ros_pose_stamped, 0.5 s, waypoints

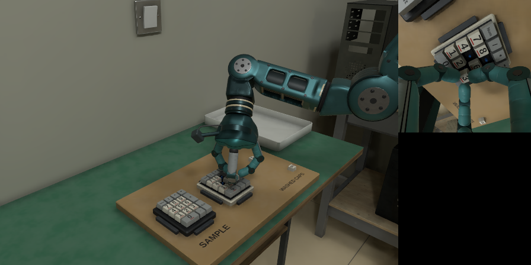R 481 16 919, 0 0 -100, 6 -100 0, 14, tips 0 -16 137, 13 7 136, -14 8 137. Base. Camera 361 683 1350, 27 -86 -43, -95 -30 0
pose: {position: {x: 0.4810, y: 0.0163, z: 0.9188}, orientation: {x: 1.000, y: 0.029, z: -0.002, w: 0.002}}
gripper: {position: 0.0145}
thumb: {thumb_x: 0.0000, thumb_y: -0.0161, thumb_z: 0.1368}
index: {index_x: 0.0128, index_y: 0.0074, index_z: 0.1361}
middle: {middle_x: -0.0137, middle_y: 0.0079, middle_z: 0.1373}
base: {forward: 0.0000, left: 0.0000, turn_left: 0.000}

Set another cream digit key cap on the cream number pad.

pose: {position: {x: 0.4820, y: 0.0156, z: 0.9096}, orientation: {x: 1.000, y: 0.029, z: -0.010, w: -0.004}}
gripper: {position: 0.0000}
thumb: {thumb_x: 0.0000, thumb_y: -0.0111, thumb_z: 0.1338}
index: {index_x: 0.0098, index_y: 0.0064, index_z: 0.1354}
middle: {middle_x: -0.0057, middle_y: 0.0039, middle_z: 0.1312}
